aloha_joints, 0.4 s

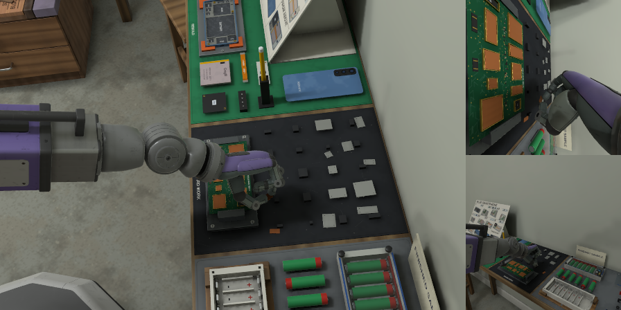R joints 5 69 48 -26 -18 -20, 693 -100 42, 27 -56 -78, 92 40 4, 0, tips 18 38 104, 19 58 104, 7 33 76, -8 30 69, -17 30 62. Torso joints 698. Base. Camera 553 -608 908, 10 58 -81, 95 -30 -10
[0.089, 1.199, 0.048, -0.462, -0.314, -0.341, 0.00, 0.018, 0.038, 0.104, 0.019, 0.058, 0.104, 0.007, 0.033, 0.076, -0.008, 0.030, 0.069, -0.017, 0.030, 0.062, 0.698, 0.000, 0.000, 0.000]

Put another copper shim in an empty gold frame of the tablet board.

[0.183, 1.187, 0.031, 0.583, -0.334, -1.586, 0.00, 0.018, 0.041, 0.102, 0.019, 0.055, 0.102, 0.007, 0.033, 0.076, -0.008, 0.030, 0.067, -0.016, 0.031, 0.062, 0.698, 0.000, 0.000, 0.000]
